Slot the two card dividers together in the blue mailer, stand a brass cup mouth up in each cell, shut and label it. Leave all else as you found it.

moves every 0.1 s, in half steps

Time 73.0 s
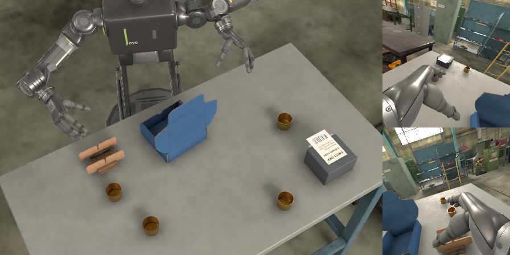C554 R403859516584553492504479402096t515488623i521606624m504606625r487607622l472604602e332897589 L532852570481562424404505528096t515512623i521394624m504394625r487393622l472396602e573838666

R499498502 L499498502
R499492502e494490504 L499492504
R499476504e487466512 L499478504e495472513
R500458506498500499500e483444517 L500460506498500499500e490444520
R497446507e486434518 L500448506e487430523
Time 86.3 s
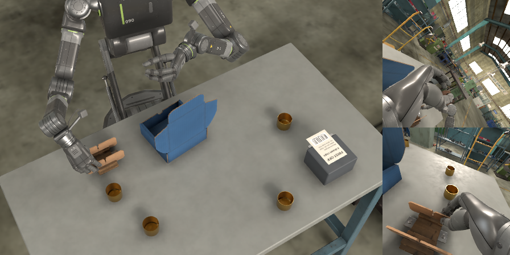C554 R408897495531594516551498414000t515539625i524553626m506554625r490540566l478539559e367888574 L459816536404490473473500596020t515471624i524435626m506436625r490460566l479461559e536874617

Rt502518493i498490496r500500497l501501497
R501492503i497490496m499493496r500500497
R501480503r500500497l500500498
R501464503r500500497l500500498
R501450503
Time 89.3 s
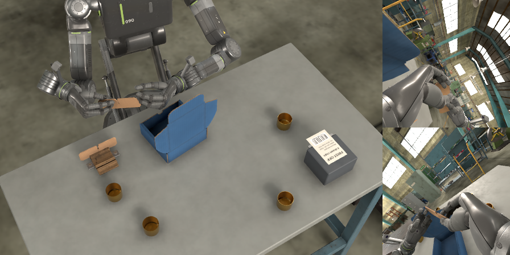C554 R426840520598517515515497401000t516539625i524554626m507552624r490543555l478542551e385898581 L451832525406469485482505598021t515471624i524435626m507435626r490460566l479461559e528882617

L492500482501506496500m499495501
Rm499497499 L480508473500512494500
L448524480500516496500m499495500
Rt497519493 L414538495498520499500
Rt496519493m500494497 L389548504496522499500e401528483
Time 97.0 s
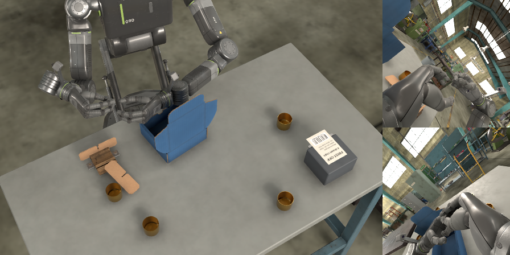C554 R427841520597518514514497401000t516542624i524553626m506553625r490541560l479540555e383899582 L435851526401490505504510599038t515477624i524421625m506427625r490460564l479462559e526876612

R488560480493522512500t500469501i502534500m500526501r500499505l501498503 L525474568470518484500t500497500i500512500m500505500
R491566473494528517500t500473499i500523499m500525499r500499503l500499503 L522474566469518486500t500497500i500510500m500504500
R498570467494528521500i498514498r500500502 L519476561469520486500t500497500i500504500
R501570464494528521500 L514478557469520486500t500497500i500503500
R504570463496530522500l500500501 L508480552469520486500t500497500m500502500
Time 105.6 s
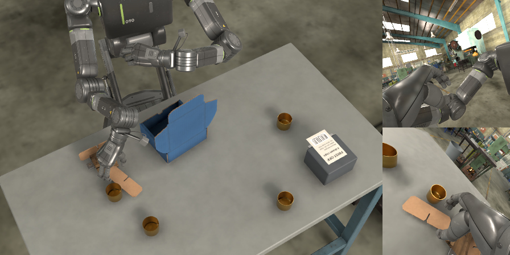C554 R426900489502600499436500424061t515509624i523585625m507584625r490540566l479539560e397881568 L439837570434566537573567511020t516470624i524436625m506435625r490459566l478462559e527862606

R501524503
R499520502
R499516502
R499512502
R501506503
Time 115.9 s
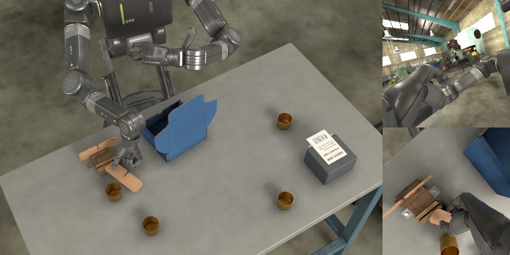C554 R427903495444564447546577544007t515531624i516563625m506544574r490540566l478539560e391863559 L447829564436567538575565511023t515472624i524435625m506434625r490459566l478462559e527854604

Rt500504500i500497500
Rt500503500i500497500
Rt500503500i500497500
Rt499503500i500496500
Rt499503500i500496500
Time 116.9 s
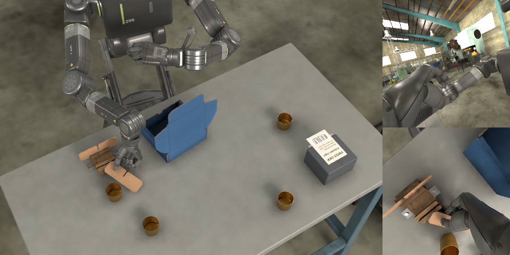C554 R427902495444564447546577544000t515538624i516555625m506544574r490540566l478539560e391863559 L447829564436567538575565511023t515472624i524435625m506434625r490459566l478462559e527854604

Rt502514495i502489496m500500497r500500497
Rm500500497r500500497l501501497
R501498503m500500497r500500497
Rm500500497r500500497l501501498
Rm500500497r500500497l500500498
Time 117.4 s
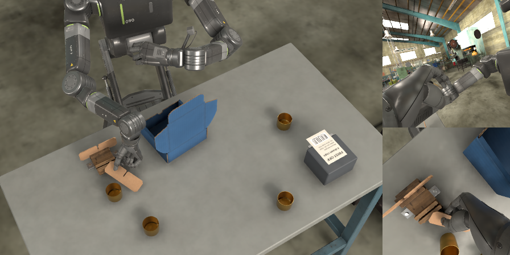C554 R427902495444564447546577544000t515540624i517554625m506544569r490540561l479540555e391863559 L447829564436567538575565511023t515472624i524435625m506434625r490459566l478462559e527854604

hold
R501496503t502514495i502488495m500500497r500501497l500500498
R501490503t502515494i502487494m500500497l500501498
R499482502m500500497
R499476502t502515494m500501498r499501499l500501499
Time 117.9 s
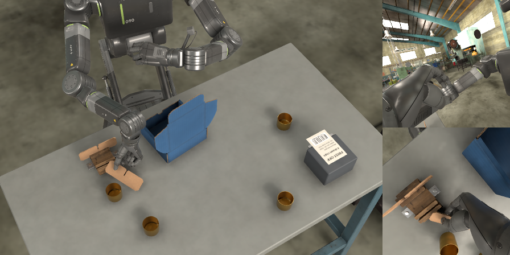C554 R427902495444564447546577544000t515540624i517553624m506544565r490541558l479540552e391863559 L447829564436567538575565511023t515472624i524435625m506434625r490459566l478462559e527854604

R499470502
R500464504
R499460502i502488495m500500499r500501499l500501499
R499456502
R499458502
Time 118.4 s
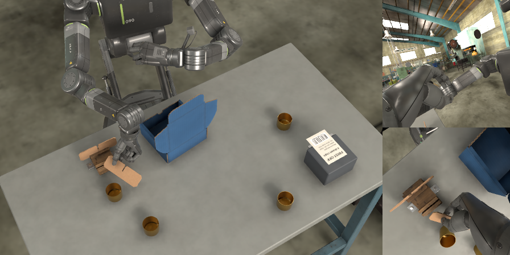C554 R427892495444564447547577544000t515540623i517553624m506545563r490542556l478542551e391859558 L447829564436567538575565511023t515472624i524435625m506434625r490459566l478462559e527854604

R501470503
hold
hold
hold
R499490502502508490500
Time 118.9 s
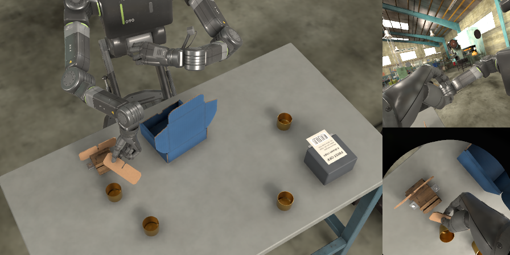C554 R427889495444564448547576544000t515540623i517553624m506545563r490542556l478542551e392857557 L447829564436567538575565511023t515472624i524435625m506434625r490459566l478462559e527854604

R500484500503516480500
R498476499506522468500
R497472501508526462500
R499470504511528459500
R499470504514528458500
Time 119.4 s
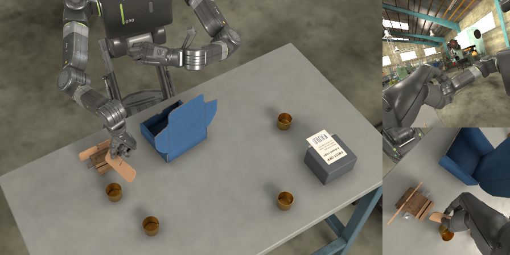C554 R427883495458584465577553535000t515540623i517553624m506545563r490542556l478542551e388856557 L447829564436567538575565511023t515472624i524435625m506434625r490459566l478462559e527854604

R498472506513526460500t503516494r500501500
R499472508514526458500
R498472510514526458500e469510503
R498470510516526459500
R496472511518524460500
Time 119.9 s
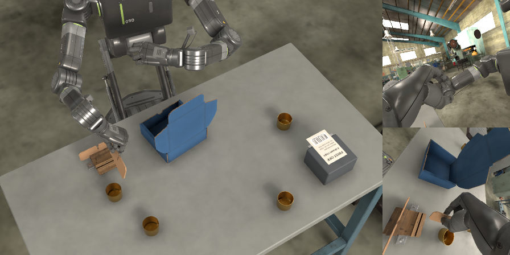C554 R428877497487598485597516519000t515540624i517553624m506545563r490543556l478542551e381858557 L447829564436567538575565511023t515472624i524435625m506434625r490459566l478462559e527854604

R497474514518524460500
R495474513518524458500
R495474513520524459500
R494474515522522459500
R494474515521522461500
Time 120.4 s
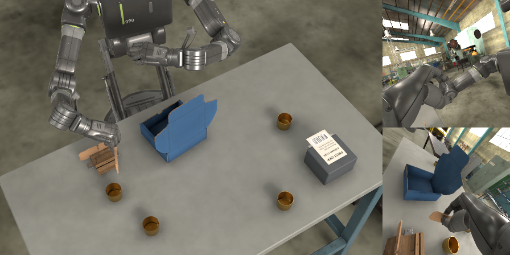C554 R427870501523597502597477497000t515540624i517553624m506545563r490543556l478542551e375866560 L447829564436567538575565511023t515472624i524435625m506434625r490459566l478462559e527854604

R494474517521522461500
R493474519523522462500
R493476519524522460500
R493476519524524460500 L501496503
R492476521525524463500 L496494494504494506500
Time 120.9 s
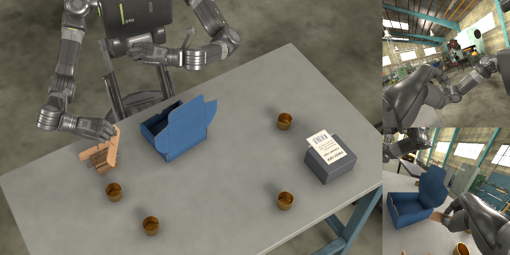C554 R426864505554583512583451473000t515540624i517553624m506545563r490543556l478542551e371878566 L447829564436567538575565511023t515472624i524435625m506434625r490459566l478462559e527854604

R491474522525524463500 L491490484509488510500
R491476524525524463500 L489486474513482516500
R491476524525524463500 L488482470515478521500
R492474527525524463500 L489488472517476522500
R491474529524524464500 L493496474515474521500
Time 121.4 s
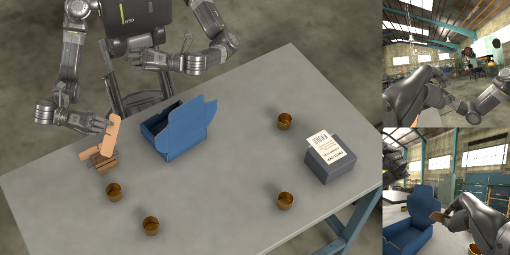C554 R425857510581557514554437444000t515540624i517553624m506545563r490543556l478542551e371893577 L443826557422553533562573530023t515472624i524435625m506434625r490459566l478462559e526860605

R490476531524526464500 L499508474515474523500
R490474532524526464500 L504518474515474523500
R490474532524526464500 L507532471515476523500
R490472532523528464500 L506542468515476523500
R488472532523530464500 L504548461517476524500e488558525
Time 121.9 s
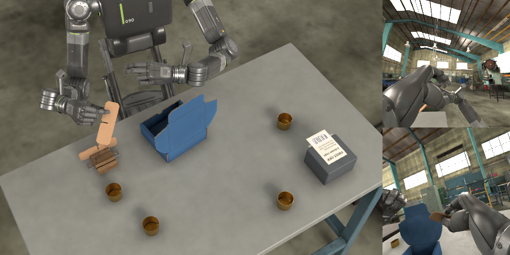C554 R422849518597522498512442420000t515540624i517553624m506545563r490543556l478542551e376906592 L443833547406529518534577554023t515472624i524435625m506434625r490459566l478462559e526874611

R486472531520528465500e515538561 L504546456518478524500e481552521
R485476527516524470500i502489496e492528555 L502542449518480524500
R488480519512518475500e486520542 L497538441518480524500
R494486510506510485500e493510523 L493534435521482523500
L490534432524482522500
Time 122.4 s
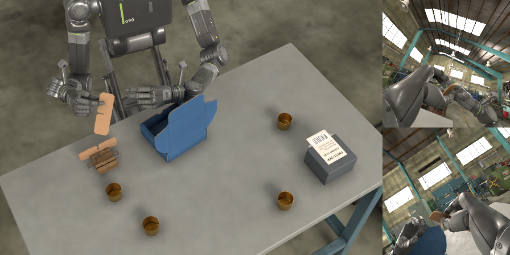C554 R418843522599502483486451414000t515541623i517554625m506545563r490543556l478542551e377913604 L442843531400506504507570571023t515472624i524435625m506434625r490459566l478462559e517885613

R501498503 L489528440521486519500
L490524453516490515500
L494512476508494507500
hold
hold
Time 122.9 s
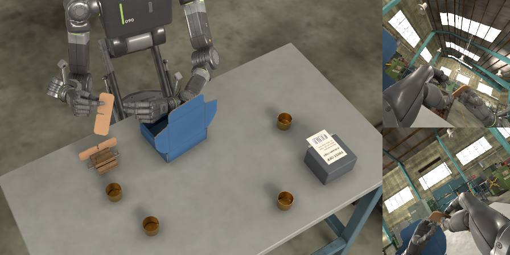C554 R418843522599502483486451414000t515541623i517554625m506545563r490543556l478542551e377913604 L440847522400497498496563578023t515472624i524435625m506434625r490459566l478462559e508887612

hold
hold
hold
L482496502501500503500t500497500m500501500
L466496500t501492498i499503499m500503499r500500499l500499499e486496492
L457496501501500503500t500498500i500501500m500501500r500501500l500499500e487492491
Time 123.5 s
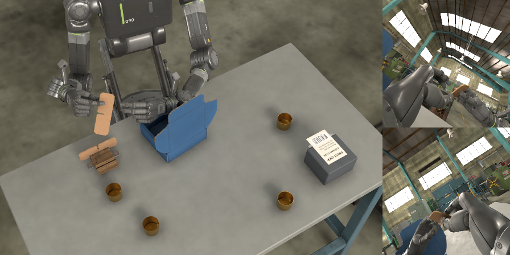C554 R419843522599502483486451414000t515541623i517554625m506545563r490543556l478542551e377913604 L437847522400496497495562578019t515469624i524436625m506436625r490459565l478461559e506887611

L461496500501500503500t501495499i500503500m500502500r500500499l501499499e489490489
L465496502t500501501r500500501l501500501e491490490
L470496501t500497499m500502499r501500500l501500500e493490491
L471496502t500502500m500501500r500500501l500500501e492492493
L475496503t500502501e490492494
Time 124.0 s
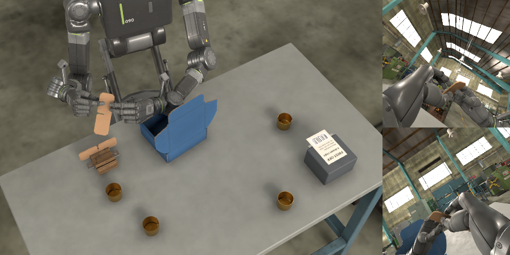C554 R419843522599502483486451414000t515541623i517554625m506545563r490543556l478542551e377913604 L428846521400495497495562579013t515466623i524438625m506438624r490460566l479461559e504885609

L486496503e495496496
hold
hold
Lt500496499i500501500m500502500
Lt500494499i500504500m500504500
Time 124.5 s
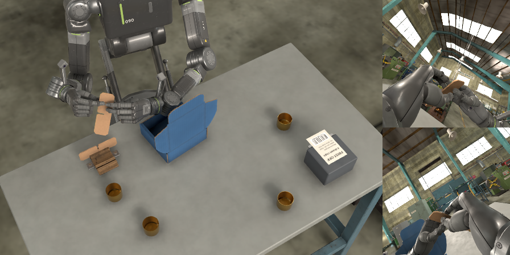C554 R419843522599502483486451414000t515541623i517554625m506545563r490543556l478542551e377913604 L426846521400495497495562579014t515468625i524439625m506439625r490460566l479461560e503884608

Lt500494500m500504501
Li500504500m500505500
Lt500496500i500504500m500505500
Lt500495500i500504501m500506500
Lt500495500i500504500m500505500
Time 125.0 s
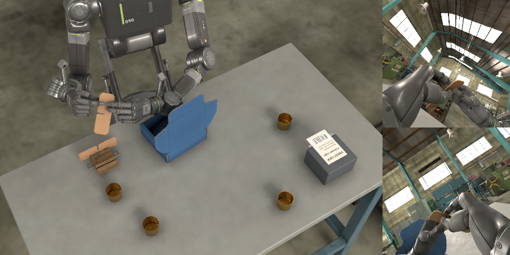C554 R419843522599502483486451414000t515541623i517554625m506545563r490543556l478542551e377913604 L426846521400495497495562579002t515461625i524444625m506445626r490460566l479461560e503884608

Lt500495498i499502499m500502498r500500499l500500499
Lt501488495i498504497m499505496r500500497l500500497
Lt502483492i498507496m499507495l501500497
Lr500500497
Rt502511496i501490497 Lt501485494i499509497m499508496r500500497l501499498
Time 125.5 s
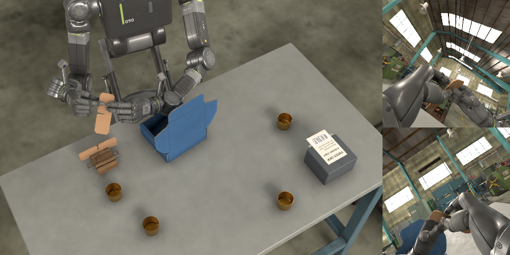C554 R419844522599502483487451414000t516541623i517554625m506545563r490543556l478542551e377913604 L426846521400495497495562579000t516459624i523445625m506446625r490460563l479461557e503884608

Rt501504499i501497499 Ll501500498
Rt500499500i500501500 Lr500500497l500500498
Ri500502500
Rt500499500i499502500 Li498508497r500499497l500500498
Rt500499500i499503500
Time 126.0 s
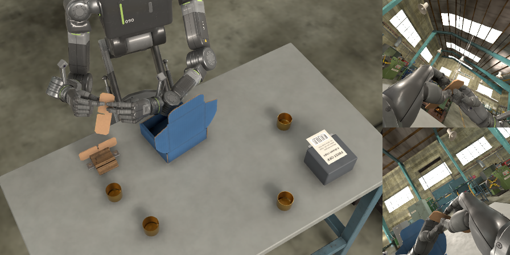C554 R419843522599502483486451414000t515538624i517555625m506545563r490543556l478542551e377913604 L426846521400495497495562579000t515459624i524445625m506446625r490460559l479460554e503884608

Rt501497500i500503500 Lr500499498l500499498
Rt500498499
hold
Rt500498500i500502500m500499505r500499502l501498502 Lr500499499l500499499
R499498504t500495501i499504500m500499504r500498506l500499503
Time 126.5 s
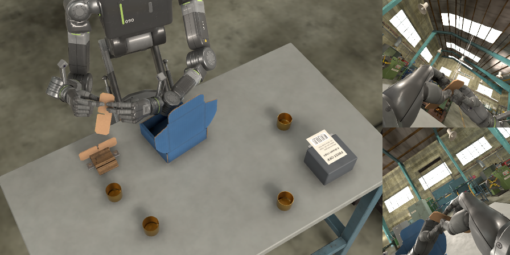C554 R419843522599502483486451414001t515535623i516559625m507544564r490543557l478541551e377913604 L426846521400495497495562579000t515459624i523445625m506446625r490459557l478459552e503884608

R485496505t500493501i499506501m500499508r500499504l501498505
R469496507t500496501l500499503 Lr499499499
R460496510t499493500i499507500m500501504r500500502l501498503
R454496512t500495500m500500502l501499503
R450496513t500496500m500500502r500500502
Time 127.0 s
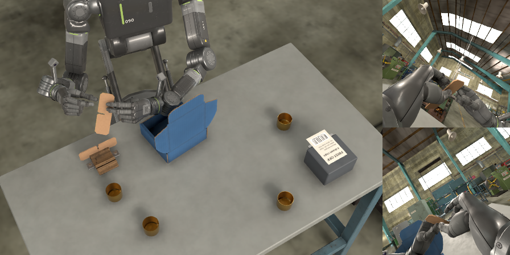C554 R409843524599502483486451414015t515526624i515568625m507544572r490541563l479539558e371913605 L426846521400495497495562579000t515459624i523445625m506446625r490457556l478458551e503884608

R450496513r500500502
R469496509m500500502r500500502l500500501
Rr500500502l500500501
hold
Rr500499501
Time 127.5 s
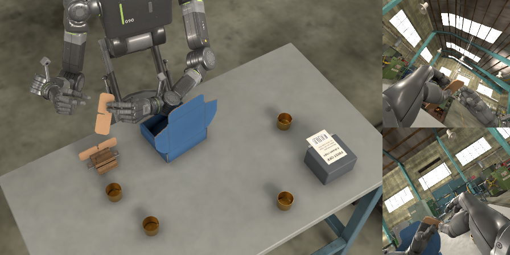C554 R403843525599503483487451414017t515525624i515569625m507543574r490541565l479539559e367912606 L426846521400495497495562579000t515459624i523445625m506446625r490457556l478458551e503884608

Rr500499501
hold
Rt500499500i500502500
Rt500491501i500510502m499501509
Rt500478502i501522502m498514535
Rt501473500i505528499m497541546
Rt500474497i505522498m500558536
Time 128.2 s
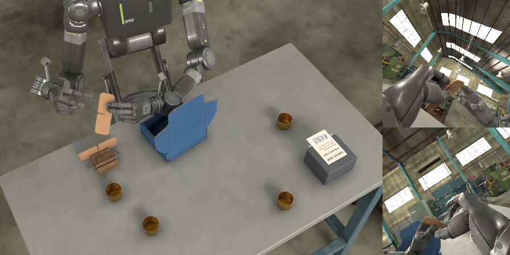C554 R403843525599502483486451414068t515500626i518596626m504570619r490540566l479539559e367912606 L426846521400495497495562579000t515459624i523445625m506446625r490457556l478458551e503884608

Ri506514497m502540515
Rt500491498i505506499m502522502
Rm501510499
hold
hold
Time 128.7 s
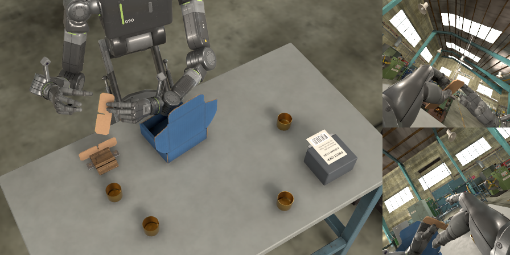C554 R403843525599502483486451414096t515488623i524605624m506606625r490540566l479539559e367912606 L426846521400495497495562579000t515459624i523445625m506446625r490457556l478458551e503884608

R499506497502498505500t500505501i500495501m500493500 L520502516493500495500
R498514495503496510500t500511501i500490501m500487500 L540508530485502488500
R497520490506492513500t500515501i500487500m500488500 L561514543480502479500
R496524488507490516500t500513500i500489500m500488500 L571516549478502474500
R494526487508490518500t500512500i500489500m500488500 L575518550480502469500e591486531
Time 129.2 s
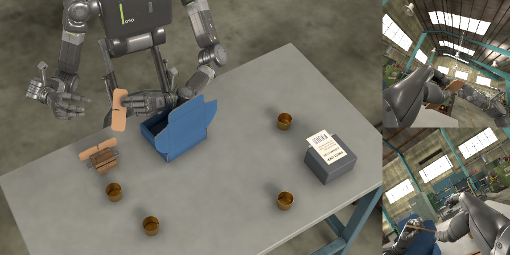C554 R402849522599513489497454411069t515505624i524589625m506589625r490540566l479539559e362910604 L439850530401511498506572569000t515459624i523445625m506446625r490457556l478458551e515886613

R494528487507490520500t500513500i500488500m500488500 L571518549483502466500e588480532
R494528487507490520500t500513500i500489500m500488500 L568514546486502465500e576476530
R494528487507490520500t500511500i500488500m500488500 L566512540488502465500
R494528487508490518500t500509500i500488500m500488500 L562506535490502464500
R494528487508490518500t500509500i500489500m500493500 L558506533493502463500
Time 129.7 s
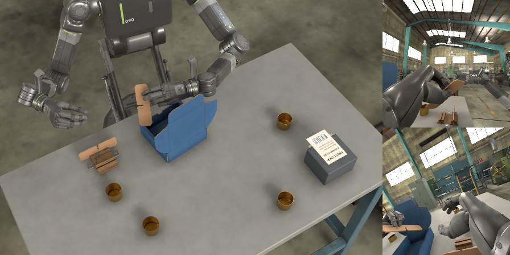C554 R400858519595530500512462408032t515522624i524570626m506569625r490540566l479539559e354905600 L456855540409542496531573561000t515459624i523445625m506446625r490457556l478458551e536879621

R494526487506490517500t500507500i500494500m500495500 L555504530493502463500
R497528486505490519500t500503500i500497500m500497500 L551504528493502463500
R497528486507492520500i500498500m500499500 L546502526493502463500
R494528487508490518500t500506499i499496499m500497499r500500499l500501499 L544500525495502462500t500485494i498509496m500507497e545438517
R494528487508490518500t500502500i500499500m500499500r499500500l500501500 L540498524495500462500
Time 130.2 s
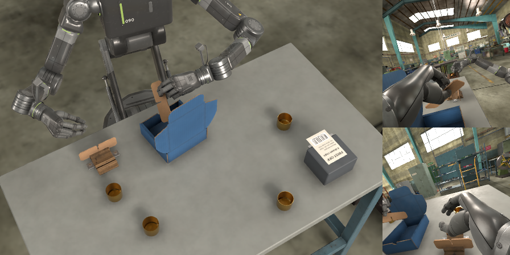C554 R398866515589545511527471408020t515529624i523563625m506565625r490540566l479539559e349899595 L469858546429570494555561557000t515459624i523446625m506446625r490457556l478458551e550865627

R494528487508490518500i500501500r500500501l500500501 L536498523495500462500
R497528486507490520500r500500501 L533498521495500462500
R497528486505490519500 L529498520495500462500
R496528488505492519500t500499500i500501500 L523498518495500464500
R494528487508492518500 L521496519495500462500
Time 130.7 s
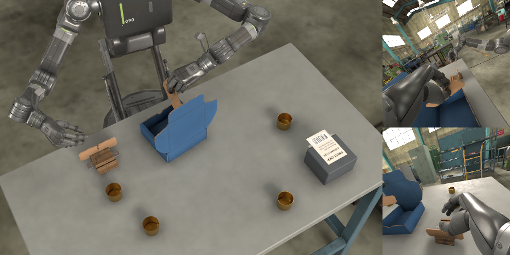C554 R397875511578558522539483409022t515528624i524565625m506565625r490540567l479539560e345892589 L477859551456589491573541555000t514459624i523446625m506446625r490457556l478458551e556851629

R495528485508490518500 L516496519497500463500
R497528486508490518500 L515496517495500462500e505446498
R497528486505490519500 L509496514495498464500
R496526488505490519500 L506492513495498464500
R498522489505492515500 L499490513495498462500
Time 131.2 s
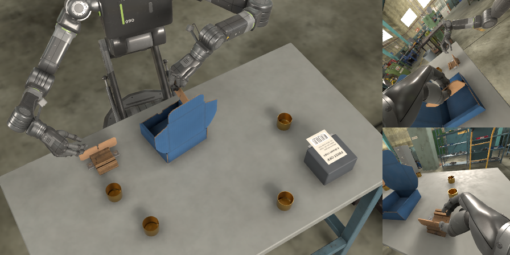C554 R395883508566568532548494413022t515528624i524565625m506565625r490540567l479539560e345886582 L481859554485598487581519555000t514459624i523446625m506446625r490457556l478458551e557838628

R498518493504494512500 L496490511495496464500
R499508497 L495490509495496468500t502485495m500508496
R500500500 L495490507496498477500
R501496503500500500500 L496494505499498487500
hold
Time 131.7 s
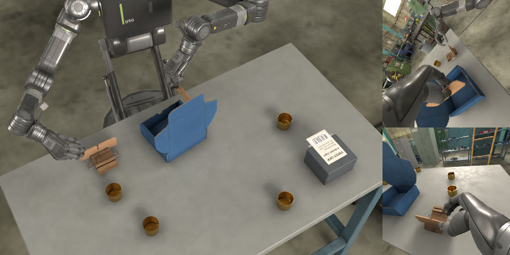C554 R395886506562570535551499414022t515528624i524565625m506565625r490540567l479539560e346884580 L481857555510598484582500557000t515459624i523446625m507446625r490457556l478458551e553829624

L501498503
hold
hold
hold
R501518503
R501538503499500502500t500503500i500497500m500498500
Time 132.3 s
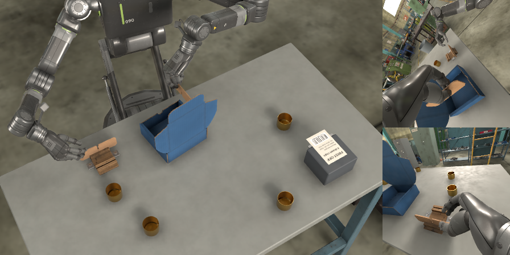C554 R395887506562570535551499414022t515528624i524565625m506565625r490540567l479539560e346884581 L481857555511598484582500557000t515459624i523446625m507446625r490457556l478458551e553829624

R501542503t500505499i500498499m500498499r500500499l500500499
R501532503t500502500i500498500m500498500l501500500
R501526503t500504499i500498500m500498500
R503524503t501508498i499496499m500496499r500500497l500501498 Lt502485494i499507497m498509496
R501514503t500499500i500500501m501500500r500500501l500501500
